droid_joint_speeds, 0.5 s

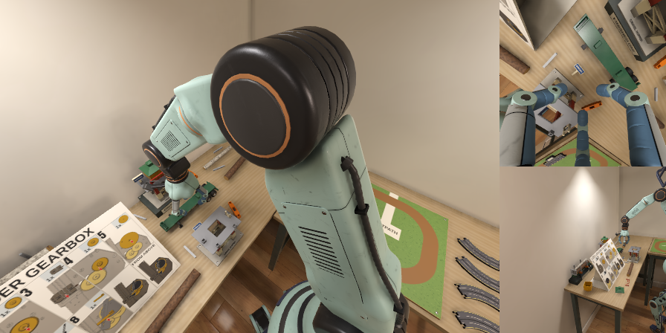R joints -25 21 106 -5 45 75, 427 197 169, 3 0 -100, 68 -74 2, 50, tips 0 -35 147, 28 16 147, -28 16 146. Torso joints 289. Base. Camera 41 174 719, 59 -31 -74, -46 -89 0

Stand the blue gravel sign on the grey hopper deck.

[0.01, 0.17, -0.15, 0.00, -0.06, -0.41, 0.76, 0.000, 0.009, -0.003, -0.013, -0.007, -0.003, 0.011, -0.007, -0.003, 0.000, 0.000, 0.000, 0.000]
